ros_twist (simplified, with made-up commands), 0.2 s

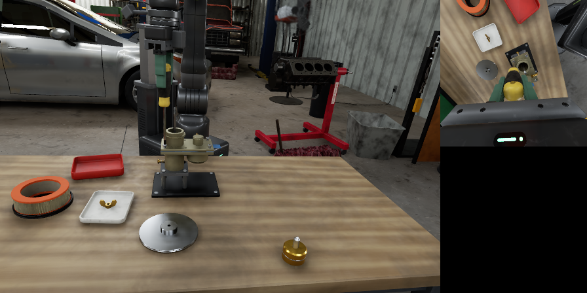R 318 -370 298, 0 0 -100, -46 89 0, 32. Base. Camera 863 -846 439, -56 73 -39, 77 63 7

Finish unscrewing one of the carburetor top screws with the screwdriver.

twist: {linear: {x: 0.000, y: 0.002, z: -0.001}, angular: {x: -0.02, y: -0.01, z: 1.56}}
gripper: {position: 0.022}
cmd_vel: {linear: {x: 0.000, y: 0.000}, angular: {z: 0.00}}
